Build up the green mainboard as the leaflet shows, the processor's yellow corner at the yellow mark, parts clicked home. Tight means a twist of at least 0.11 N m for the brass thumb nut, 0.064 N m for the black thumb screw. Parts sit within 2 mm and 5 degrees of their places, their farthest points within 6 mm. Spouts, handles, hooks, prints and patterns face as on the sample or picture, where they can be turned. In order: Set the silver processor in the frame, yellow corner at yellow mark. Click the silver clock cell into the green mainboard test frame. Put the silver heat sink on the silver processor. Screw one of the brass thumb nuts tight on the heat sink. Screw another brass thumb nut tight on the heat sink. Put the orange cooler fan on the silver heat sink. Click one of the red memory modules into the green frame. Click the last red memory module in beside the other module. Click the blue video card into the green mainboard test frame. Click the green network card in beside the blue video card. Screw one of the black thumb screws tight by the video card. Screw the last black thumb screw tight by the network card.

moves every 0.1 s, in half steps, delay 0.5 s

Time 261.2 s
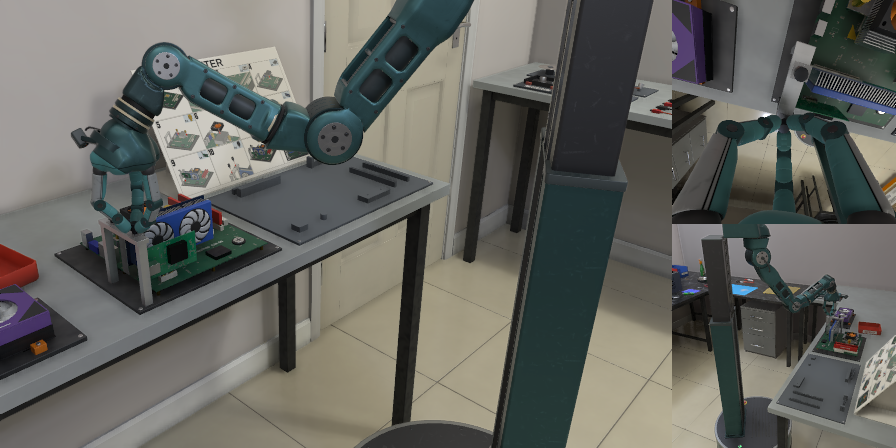C525 R423611480500600499584500554008t500487651i511506652m489506652e498579499

R498502507t500499500i501500500m499500500
R498500523503500500500t500499500i501501500m499501500
R492500531503498500500t500498500i502501500m499501500
R483500517502494499500i503502500m500500499
R478498495500492500500i502501500
R479500475500490500500
R485500463498488501500m507496497
R494500465500490503500m510494496
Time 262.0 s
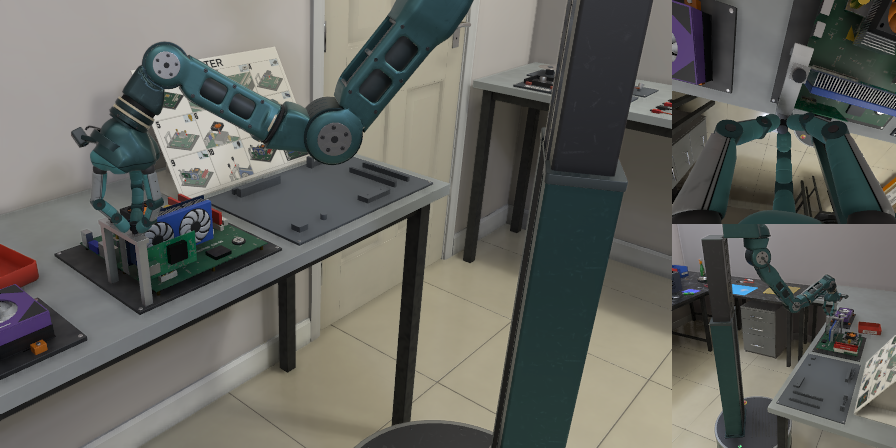C525 R423610481500600500584500554013t500485652i511507652m486508653e498579500

R511500475501490502500m511494495
R529500491500488500500i501501500m503498498
R536500506500490500500t500499500m498501500
R540502516500490497500m496502502
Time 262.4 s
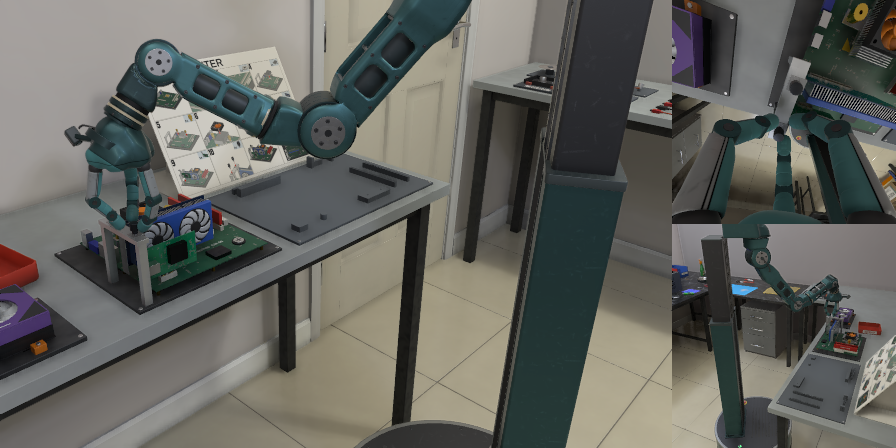C525 R421610482501600500581499559021t500484652i514508652m479512655e495576500

R531502518500490497500
R509500524499490498500i495497498
R489500525499490498500i499499500
R473502527502490499500
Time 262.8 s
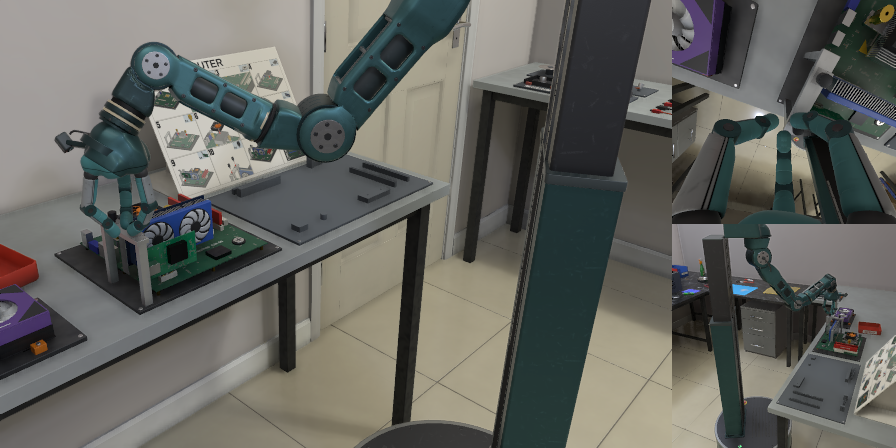C525 R421610476498600500576501565015t500484652i516509653m489507650e497577498

R468502527502490499500
R469502516500492500500t500505499
R476500494500492500500t500504499
R487498472500490500500t500501500
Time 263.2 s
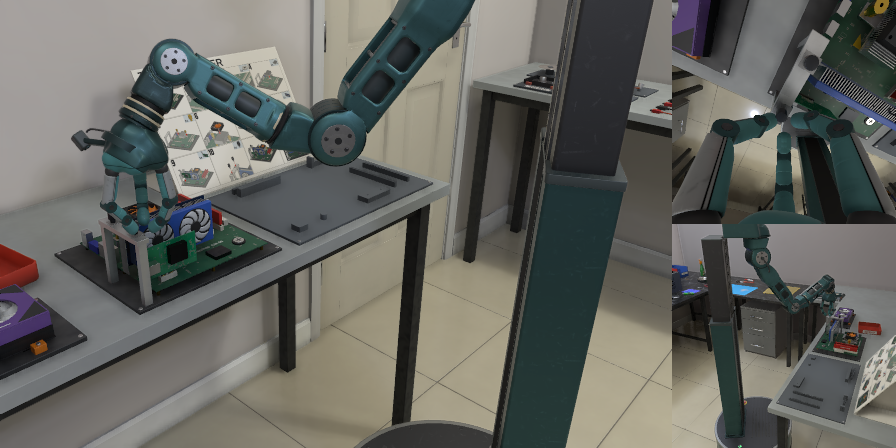C525 R427610480499600500570501571019t500481652i515509652m485509652e499580501

R495498460501488502500t500499500
R503498453498488501500
R508500459498490501500
R520502480500490500500m506497497
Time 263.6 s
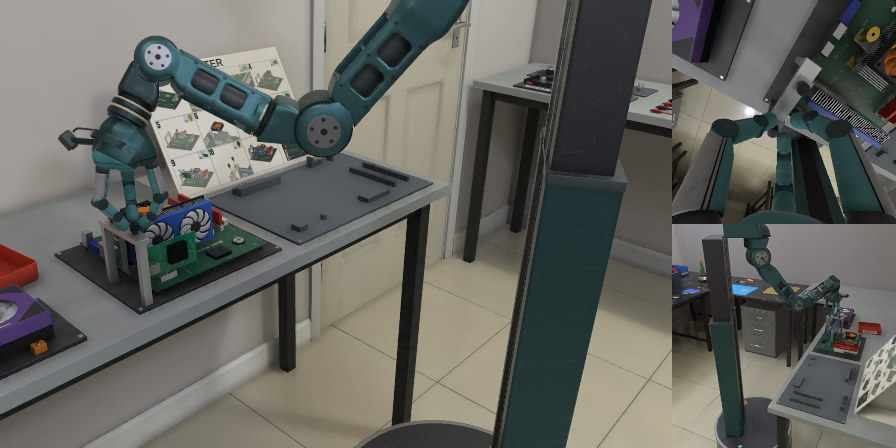C525 R421611484500600500565500576018t500482652i515509652m485509652e494576503

R531502506500490500500m502499499
R532500523498490501500
R534502531500492497500m499500501
R520502527500492497500
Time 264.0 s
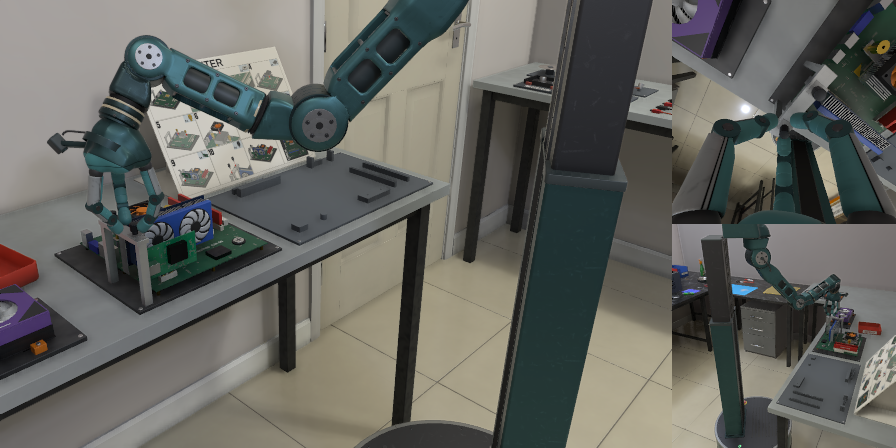C525 R421610479500600500558500581022t500483652i515509652m480511654e492574500

R495498522499490498500
R475502521499490498500
R463502518500490500500t500501500
R462500514501492502500t500503499
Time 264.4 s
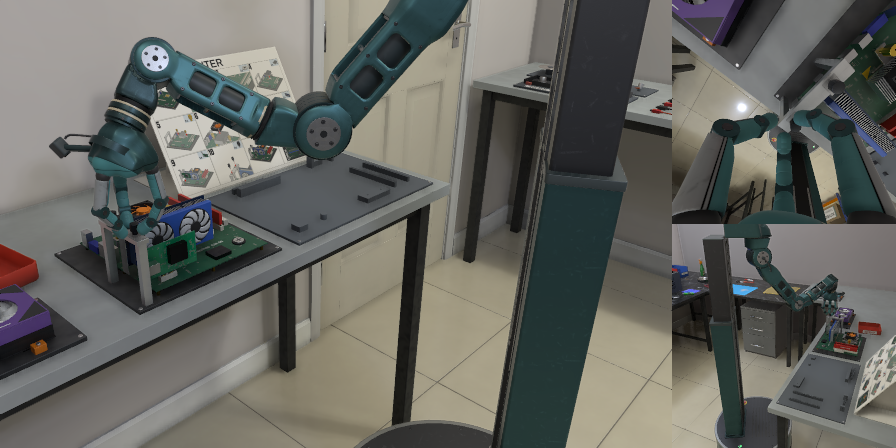C525 R424610477498600500551501586022t500482652i520511654m485509652e496577500

R472500500500492500500t500504499
R485500479500490500500
R497500466501490502500t500501500
R508498460500490500500t500499500
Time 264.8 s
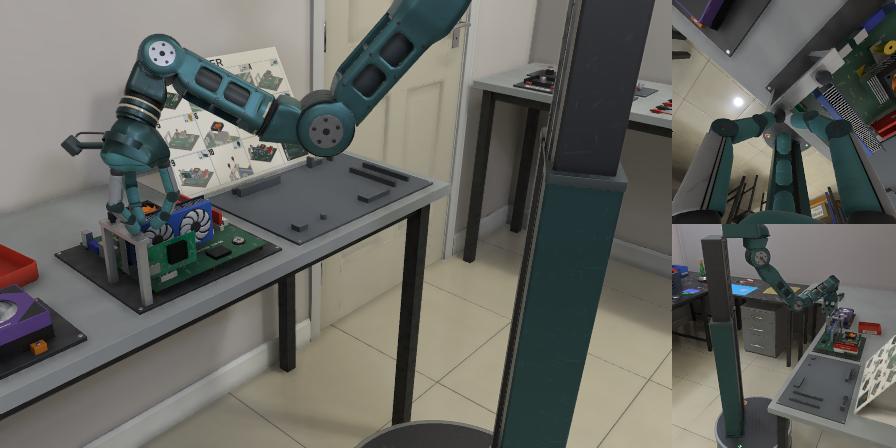C525 R426610481500600499544501590021t500479653i516509652m484509653e495576503

R516500457500490500500t500499500
R521502475500490500500m507496497
R526502499500490500500m504498498
R528500521498490501500m501500499
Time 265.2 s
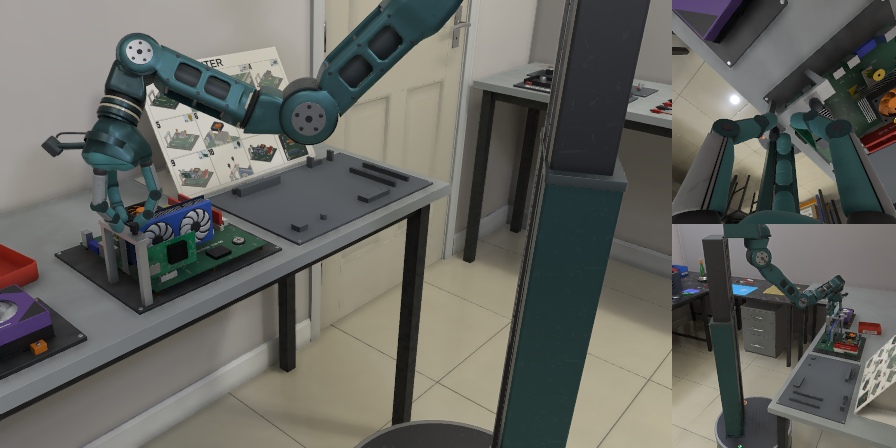C525 R419611482500600500538500592020t500482652i515509652m483510653e489572503

R527500532499490498500i500500499m499500500
R521502537500490497500i496498498
R503500529500490497500i495497498
R480498520502490499500
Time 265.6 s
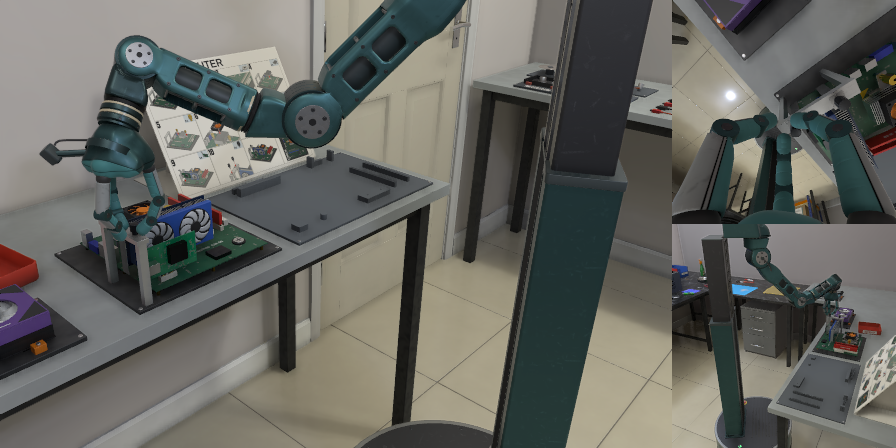C525 R423611475500600501531499595020t500482652i515509652m484509653e491573500

R466500510500490500500i499500500
R459500503501492502500
R459502498501492502500t500504499
R474502485500492500500t500505499
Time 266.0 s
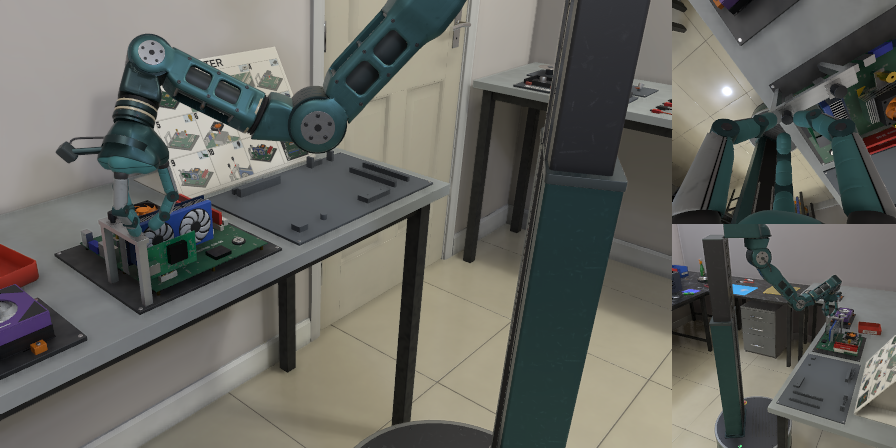C525 R427611481499600500522500597021t500482652i518510653m485509652e493575503

R497500471498490501500t500502500
R513496466500490503500t500499500
R524498464500490500500t500499500
R533500464499488498500m503498499
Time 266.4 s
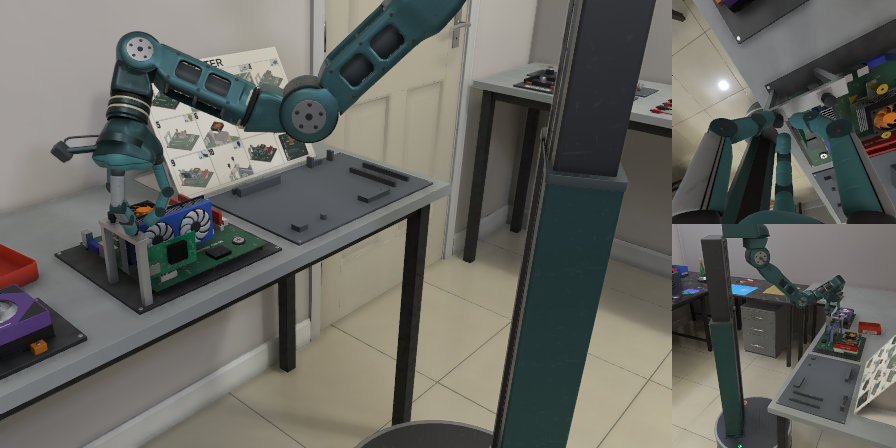C525 R423610482500600500514500599022t500478653i516509652m484509652e488571504

R538500471497488497500m503498499
R541500484497490497500
R526498515500494500500
R513500534m500500501
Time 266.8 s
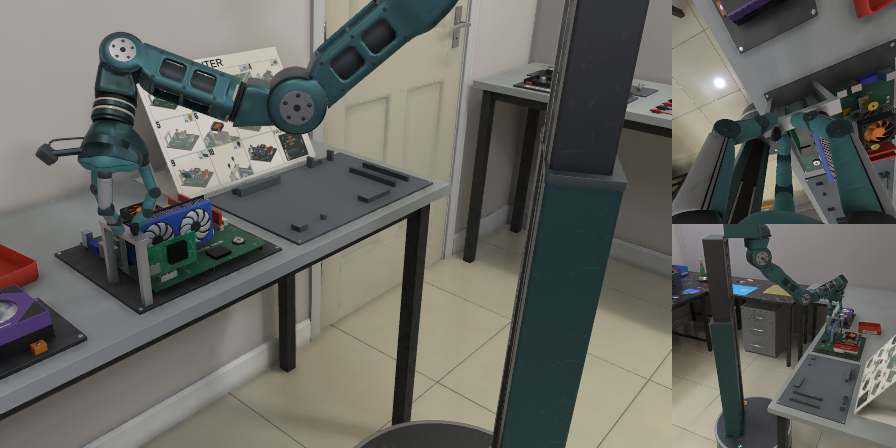C525 R419610481499600501508499600021t500482652i516509652m482511653e485568502

R501504538i492496497m499500500
R490502522i491495497
R481496495i495497499
R486498486i499500500
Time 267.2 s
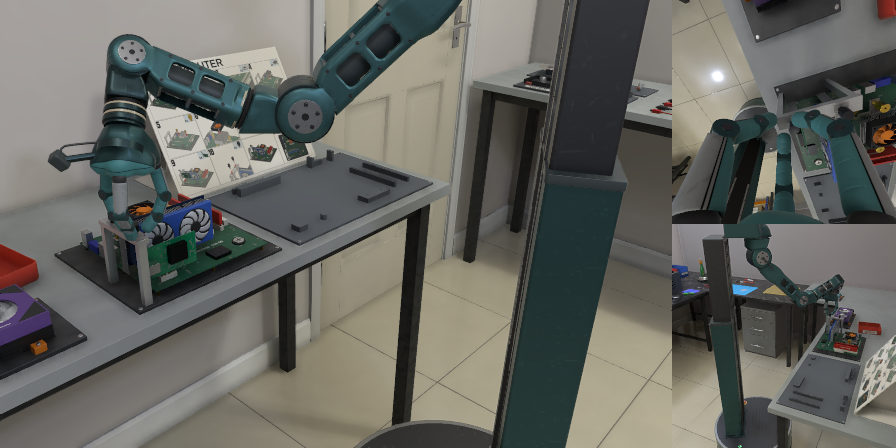C525 R425610477499600500498500600022t500482652i519511654m484509652e489571501

R492500491i501501501
R497502497
hold
hold
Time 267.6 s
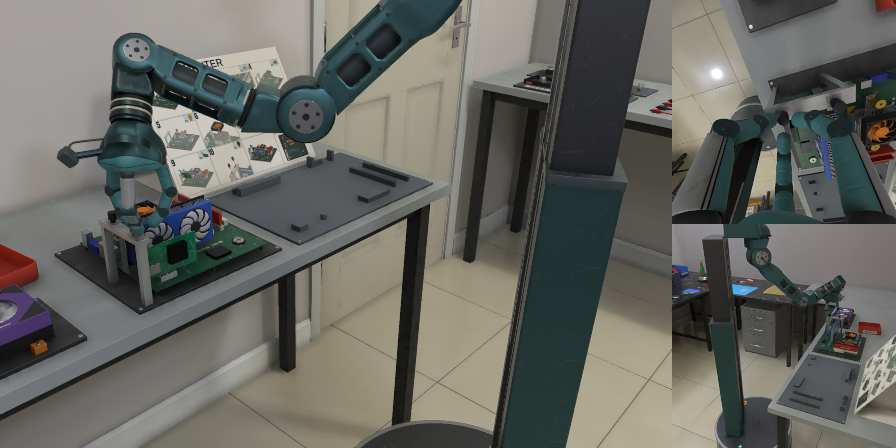C525 R425611482500600500497500600020t500481653i516509652m484509652e488571503

hold
hold
hold
R500500500
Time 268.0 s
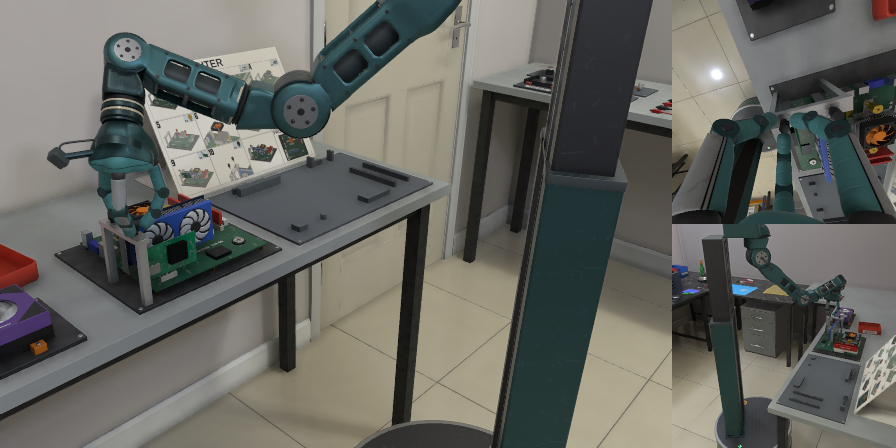C525 R423611480500600500497500600019t500481652i515509653m484509652e486569503

hold
hold
Rt500501500i498499500
Rt500505500i495497500m504498500
